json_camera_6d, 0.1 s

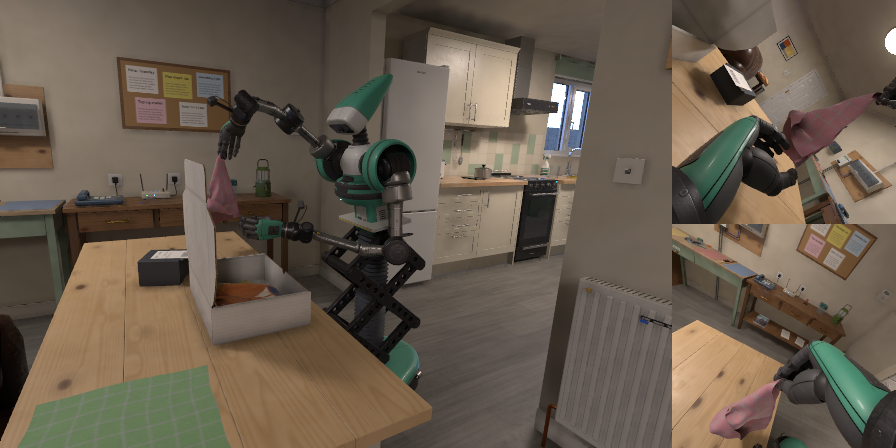R -400 -243 1308, -28 93 22, -46 -33 82, 0, tips 15 47 123, 22 53 127, 5 48 125, -12 47 122, -28 49 109. L -322 -21 1352, -82 -28 50, 56 -16 82, 30, tips 15 -24 124, 21 -69 125, 4 -69 125, -13 -71 122, -28 -72 109. Base. Camera 1205, 3 -98 -21
{"right": {"position": [-0.400, -0.243, 1.308], "rotation": [-0.842, -0.128, -0.524, -0.462, -0.331, 0.823], "gripper": 0.000, "thumb": [0.015, 0.047, 0.123], "index": [0.022, 0.053, 0.127], "middle": [0.005, 0.048, 0.125], "ring": [-0.012, 0.047, 0.122], "little": [-0.028, 0.049, 0.109]}, "left": {"position": [-0.322, -0.021, 1.352], "rotation": [0.151, -0.946, -0.286, 0.557, -0.158, 0.816], "gripper": 0.030, "thumb": [0.015, -0.024, 0.124], "index": [0.021, -0.069, 0.125], "middle": [0.004, -0.069, 0.125], "ring": [-0.013, -0.071, 0.122], "little": [-0.028, -0.072, 0.109]}, "base": [0.000, 0.000, 0.000]}

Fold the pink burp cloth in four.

{"right": {"position": [-0.400, -0.243, 1.308], "rotation": [-0.843, -0.128, -0.523, -0.461, -0.331, 0.823], "gripper": 0.000, "thumb": [0.020, 0.078, 0.104], "index": [0.019, 0.028, 0.114], "middle": [0.005, 0.037, 0.119], "ring": [-0.012, 0.046, 0.122], "little": [-0.028, 0.049, 0.109]}, "left": {"position": [-0.323, -0.021, 1.353], "rotation": [0.150, -0.946, -0.286, 0.556, -0.158, 0.816], "gripper": 0.030, "thumb": [0.015, -0.024, 0.124], "index": [0.021, -0.070, 0.125], "middle": [0.004, -0.069, 0.124], "ring": [-0.013, -0.071, 0.122], "little": [-0.028, -0.073, 0.109]}, "base": [0.000, 0.000, 0.000]}
